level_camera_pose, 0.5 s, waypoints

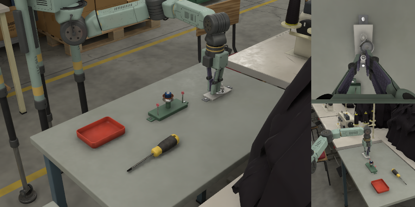R 197 688 1294, 0 100 0, 67 0 -74, 13. Base. Camera 725, -1 50 86, 100 2 0
R549672573500600500567500426013 B500500500

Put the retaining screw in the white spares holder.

R549672573500600501567500426028
